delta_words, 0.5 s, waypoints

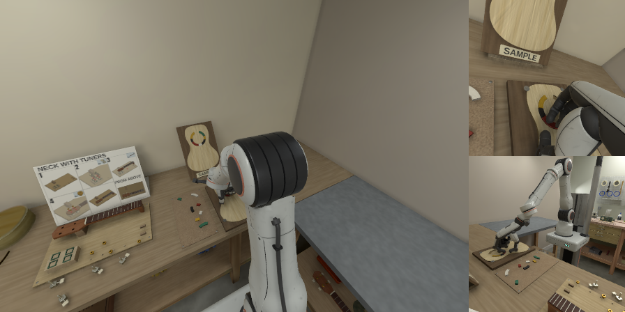R -54 707 599, -2 100 -4, 26 4 97, 6, tips 24 47 154, 25 86 153, 9 62 105, -14 57 93, -30 56 85. Base. Camera 726, 0 58 82, 100 0 0

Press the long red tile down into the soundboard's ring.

R down 16 near 6 tipnear 1 open 1t500500500i499502505m500500500r500500500l500500499 B500500500
